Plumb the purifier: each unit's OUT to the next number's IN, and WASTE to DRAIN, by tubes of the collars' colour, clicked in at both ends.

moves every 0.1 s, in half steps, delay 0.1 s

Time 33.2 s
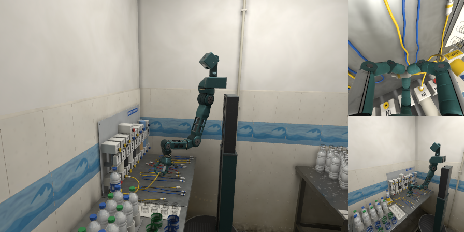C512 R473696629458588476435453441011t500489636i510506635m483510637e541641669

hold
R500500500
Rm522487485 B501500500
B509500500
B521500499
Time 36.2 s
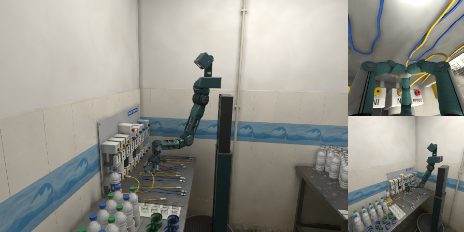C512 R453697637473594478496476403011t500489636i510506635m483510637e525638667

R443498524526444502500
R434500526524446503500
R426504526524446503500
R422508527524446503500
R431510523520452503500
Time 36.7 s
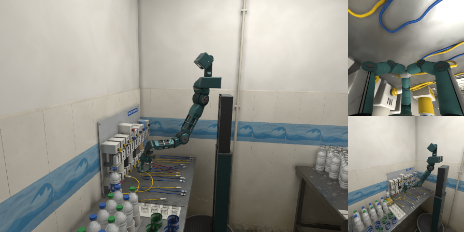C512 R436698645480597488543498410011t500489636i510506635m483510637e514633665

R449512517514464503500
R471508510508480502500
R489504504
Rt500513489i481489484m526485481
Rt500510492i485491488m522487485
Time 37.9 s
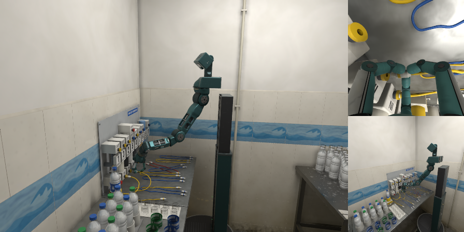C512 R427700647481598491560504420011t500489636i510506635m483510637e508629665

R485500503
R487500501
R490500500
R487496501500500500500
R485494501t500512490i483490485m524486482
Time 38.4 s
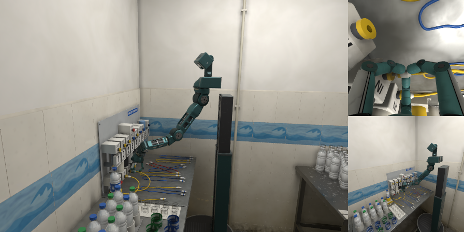C512 R425700648482598491561504421011t500489636i510506635m483510637e505627664

Rt500513488i481489482m526485479
R490496500t500515486i479488480m528484477
hold
Rt500515487
R490496500
R484494500
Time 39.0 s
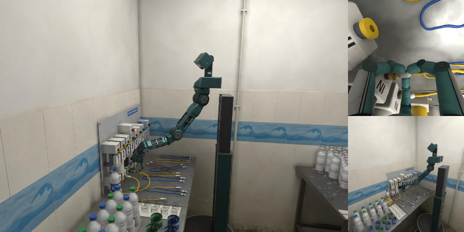C512 R424700648482598491561504421011t500490636i510506635m483510637e504626664

R477494501
R471492501
R467492503
hold
hold
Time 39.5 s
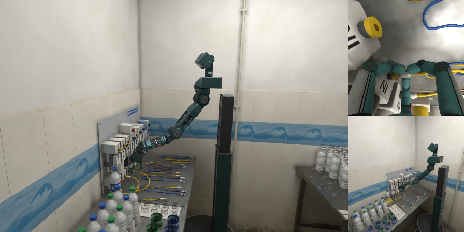C512 R423700648483598491561504421011t500490636i510506635m483510637e501624663

hold
R484494500
R492496498498500501500
R500498498
R507500497
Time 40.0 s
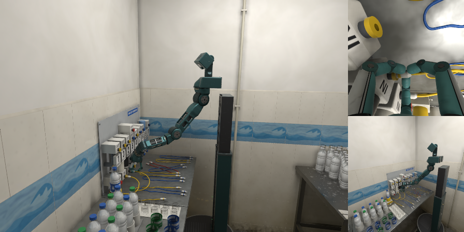C512 R423700648482598491561504421010t500490636i509505636m483510637e502625664

R507500497
hold
hold
R504500499t500512488i481489483m526485480
R502500498500500500500t500503495i492495492m516491490
Rt500491499i506503499m502499497
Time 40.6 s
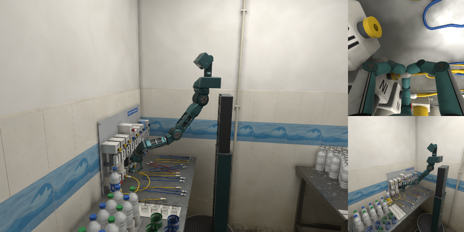C512 R423700648482598490561504421010t500490636i509505635m483510637e503626664

Rt500487501i511506501m497502499
R500500498t500487501i512507502m496502499
R498496500t500488502i512507503m496502500
R500494502t500491501i509505502m498501500
R500490502t500493500
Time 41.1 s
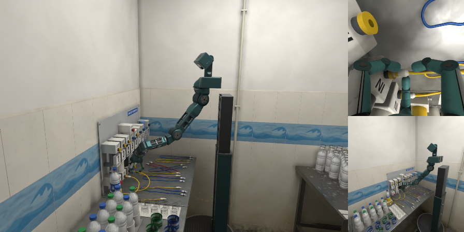C512 R424700646482598491561504421031t500477636i521512636m480512636e503626663

R503482505i499500500
R507472506t500496501i497498500
R517466508i496497499
R526470504t500501500
R520480501t500504500
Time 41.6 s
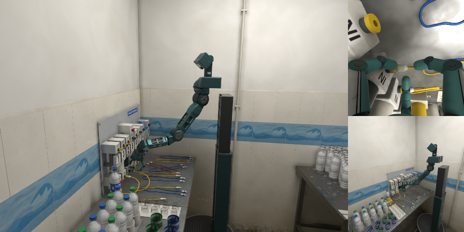C512 R426694647482598491561504421035t500472637i521512637m479512636e508630665

R509492498t500505500
Rt500503500
hold
hold
hold
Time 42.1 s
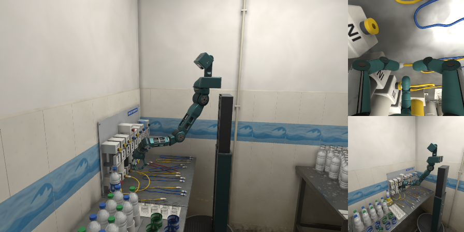C512 R428693647482598491561504421031t500476637i520512636m479512636e509630665

R527500498495512505500
R559500495488526508500
R587502495481542512500
R599500498476552513500
R595504506475558513500
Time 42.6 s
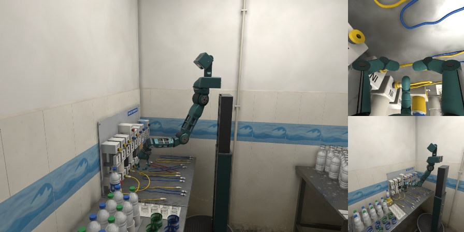C512 R440693646473595486543499410031t500476637i520512636m479512636e525639669

R580504508475560513500
R565506513475560511500
R554506516473558508500
R543506520473560508500
R536504523473560508500
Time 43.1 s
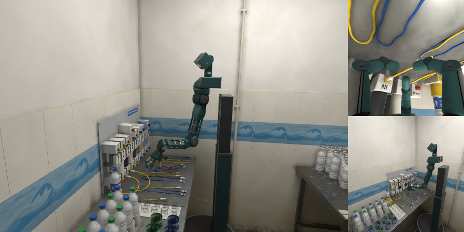C512 R458694649455588484493479403031t500476637i520512636m479512636e540644676

R529502525474560506500
R524500528474560506500
R520498529476560507500
R518500531476560507500
R516498528476560505500
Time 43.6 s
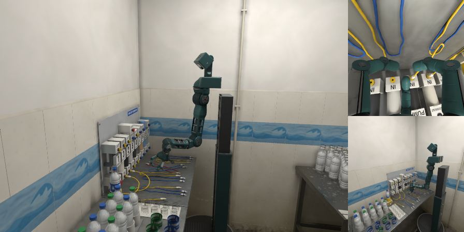C512 R465693656442581493448457426031t500476637i520512636m479512636e546645680

R516498526476560505500
R512498521481548504500
R509500516487534501500
R504500509494518501500
hold
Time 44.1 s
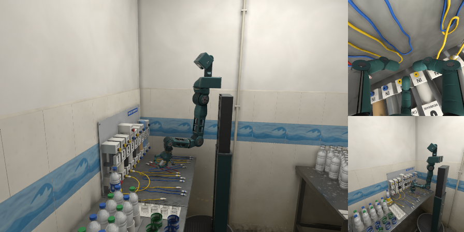C512 R468693662439579505426445461031t500476637i520512636m479512636e548645682

hold
B499500500
B490500500
B476500499
B463500499
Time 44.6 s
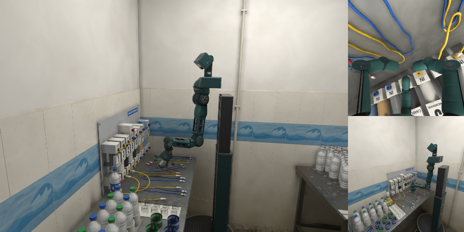C512 R469694661439579506425445462031t500476637i520512636m479512636e552645682

B462500499
R513494499 B473500500
hold
hold
hold
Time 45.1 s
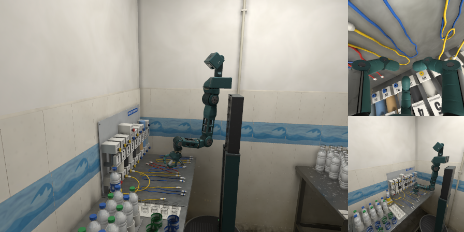C512 R486692660438578506426444462031t500476637i520512636m479512636e564645680

hold
hold
hold
hold
hold
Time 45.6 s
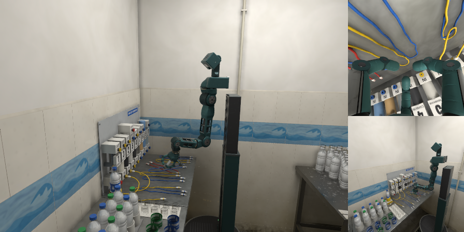C512 R483693660439579506426445462031t500476637i520512636m479512636e563645680

hold
hold
R505500505496514501500
R514498511489528502500
R519498517485544501500
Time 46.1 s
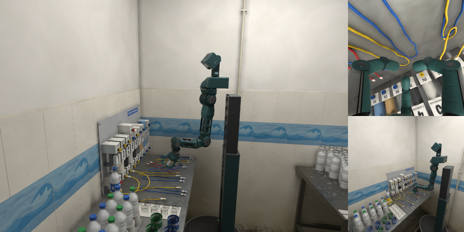C512 R483693661439579508424444468031t500476637i520512636m479512636e564645681

R520498521482556500500
R521500523480562499500
R524502522480564497500
R528502521482562496500
R532502524483562494500
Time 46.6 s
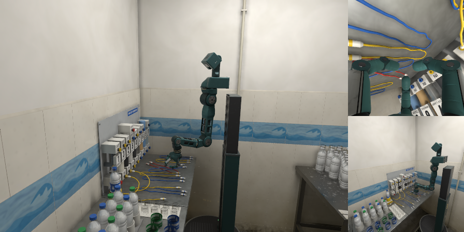C512 R489693666447582524420443518031t500476637i520512636m479512636e565645682

R535500525483564492500
R533500524484564490500
R533504524484562488500
R535508525484562488500
R537514525487562487500
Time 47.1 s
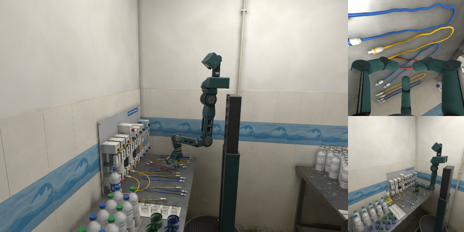C512 R499694673471589535440455566031t500476637i520512636m479512636e567645683

R537522525488562483500
R537536525490562481500
R535548525490560481500
R530550521493548484500
R521540515496534489500
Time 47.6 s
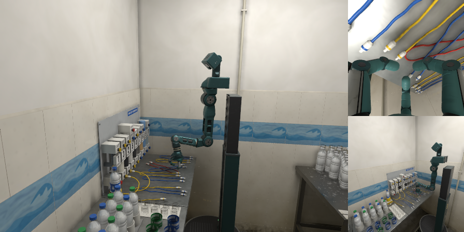C512 R509703679504595532479470593031t500476637i520512636m479512636e569645683

R511522507499516494500
R504508501
R500502500
hold
R500502502498500500500
